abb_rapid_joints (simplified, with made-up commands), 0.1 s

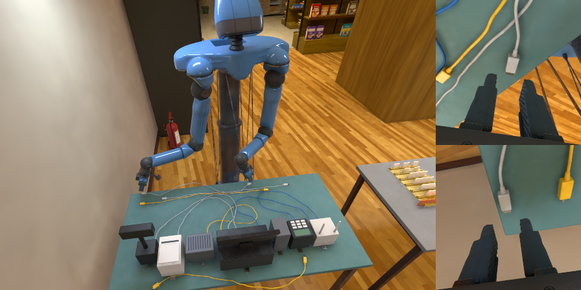R joints 77 6 89 -8 -75 22, 160 -680 74, -6 -37 -93, 99 -14 -1, 28. L joints -50 1 96 -7 -114 160, 291 7 72, -10 30 -95, -93 -37 -2, 28. Torso joints 802. Base. Camera 1203 -387 1195, -75 16 -64, 25 97 -5
T_ROB_R: MoveAbsJ [76.6,6.1,88.8,-8.5,-74.5,22.3], v10, fine, tool0;
T_ROB_R: g_MoveTo 28.3;
T_ROB_L: MoveAbsJ [-50.1,0.8,95.8,-7.4,-113.8,160.0], v10, fine, tool0;
T_ROB_L: g_MoveTo 28.3;
Set_torso [802.1];
Set_base [0.0,0.0,0.0];

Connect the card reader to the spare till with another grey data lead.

T_ROB_R: MoveAbsJ [76.5,6.1,88.8,-8.6,-74.5,22.4], v20, fine, tool0;
T_ROB_L: MoveAbsJ [-50.1,0.9,95.7,-7.4,-113.7,159.9], v10, fine, tool0;
